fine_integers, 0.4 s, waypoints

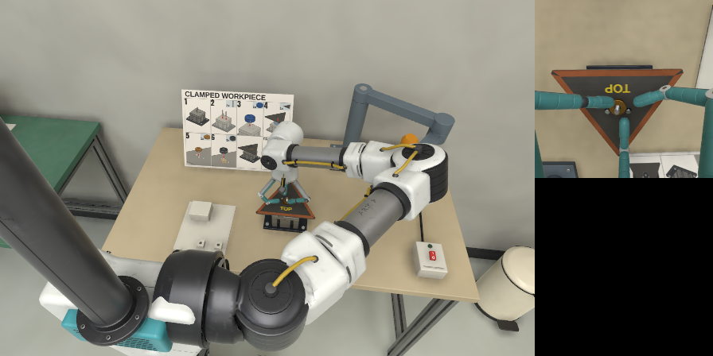R 527 -188 95, 0 0 -100, 51 86 0, 30, tips 0 -22 167, 19 11 167, -18 11 168. Base. Camera -166 -232 1016, 65 9 -75, 13 -99 -1
52696,-18838,9452,8275,30254,-24,3029,0,-2174,16655,1905,1055,16741,-1796,1109,16761,0,0,0

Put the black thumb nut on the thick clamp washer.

44236,-4088,7561,8145,30302,-10,4622,0,-2926,16758,2595,1497,16736,-2551,1524,16745,-2,-12,0
